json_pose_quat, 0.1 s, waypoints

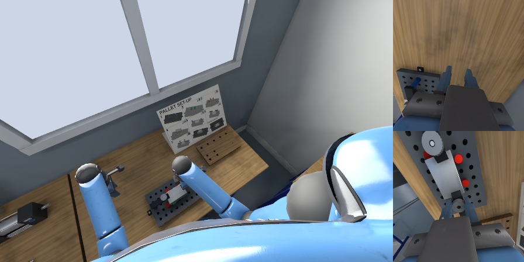R 345 -28 108, 0 1 -100, 99 15 0, 29. L 397 303 121, -1 0 -100, 95 30 -1, 34. Base. Camera 99 -18 901, 55 -16 -82, -27 -96 0
{"right": {"position": [0.345, -0.028, 0.108], "rotation": [0.001, -0.652, -0.758, -0.003], "gripper": 0.029}, "left": {"position": [0.397, 0.303, 0.121], "rotation": [0.003, -0.592, -0.806, 0.003], "gripper": 0.034}, "base": [0.000, 0.000, 0.000]}

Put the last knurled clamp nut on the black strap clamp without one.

{"right": {"position": [0.344, -0.030, 0.107], "rotation": [-0.001, -0.872, -0.490, -0.003], "gripper": 0.000}, "left": {"position": [0.398, 0.302, 0.121], "rotation": [0.003, -0.592, -0.806, 0.002]}}
